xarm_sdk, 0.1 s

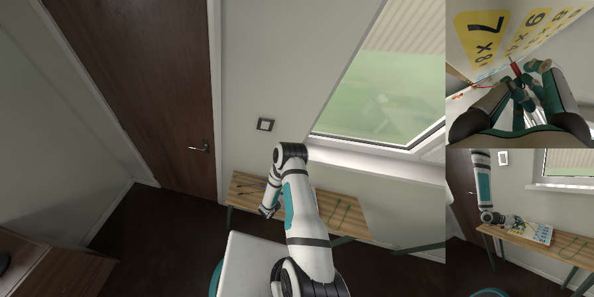R 527 -102 86, 65 -61 -45, 37 -26 89, 15, tips 0 28 100, 23 -8 147, 8 5 144, -8 4 143, -23 -8 147. Base. Camera 19 208 1016, 65 17 -74, 25 -97 0
arm.set_servo_cartesian([526.9, -101.5, 86.1, 116.6, 3.1, 48.2])
arm.set_gripper_position(79)
arm.move_thumb(0.0, 27.7, 99.8)
arm.move_index(23.3, -7.7, 146.9)
arm.move_middle(8.0, 4.6, 144.3)
arm.move_ring(-8.0, 4.1, 143.3)
arm.move_little(-23.3, -7.7, 147.0)
base.move(0.0, 0.0, 0.0)

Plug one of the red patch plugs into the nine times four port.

arm.set_servo_cartesian([526.6, -99.9, 84.4, 116.6, 3.1, 48.3])
arm.set_gripper_position(0)
arm.move_thumb(0.0, 27.5, 99.6)
arm.move_index(23.8, -8.1, 147.0)
arm.move_middle(0.7, 3.4, 141.3)
arm.move_ring(-0.6, 3.6, 140.6)
arm.move_little(-23.8, -8.1, 147.0)
